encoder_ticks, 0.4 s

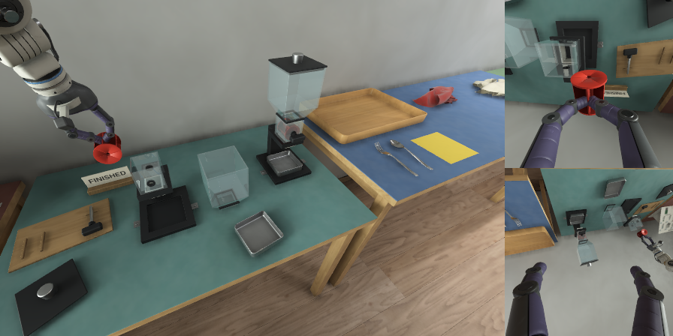R joints 66 120 -42 115 -35 47 24, 338 -439 441, 69 56 -46, -47 83 30, 126, tips 0 -74 146, 0 74 147. L joints 124 23 -122 58 -75 25 57, 564 330 299, 29 1 -96, -37 92 -11, 0, tips 0 6 145, 0 -7 146. Torso joints 453. Base. Camera 108 -6 590, 75 -4 -66, -6 -100 0
2804,3418,1570,3354,1646,2581,2316,126,0,-74,146,0,74,147,3461,2312,655,2711,1197,2336,2701,0,0,6,145,0,-7,146,453,0,0,2048

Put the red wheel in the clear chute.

2805,3418,1568,3357,1647,2579,2316,126,0,-74,146,0,74,147,3484,2134,578,2670,1195,2427,2776,0,0,-17,132,0,26,125,454,0,0,2048
